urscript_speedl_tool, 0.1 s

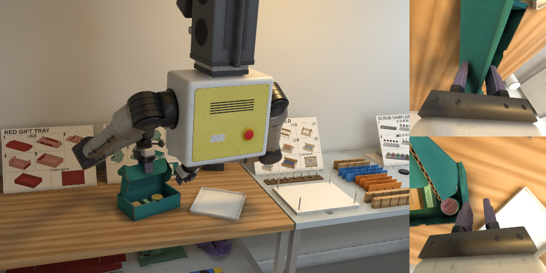R -61 867 1781, -30 83 47, 75 -11 66, 24. L -221 809 1748, 8 99 -10, 61 -12 -78, 37. Base. Camera 985, 2 34 94, 100 -5 0

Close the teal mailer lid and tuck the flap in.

speedl(in_tool([-0.013, 0.137, 0.005, -0.32, 0.33, -0.53]), a=5) # right
rq_move(190) # right
speedl(in_tool([0.002, 0.046, 0.024, 0.44, 0.01, 0.00]), a=5) # left
rq_move(154) # left
set_base([0.000, 0.000, 0.00])
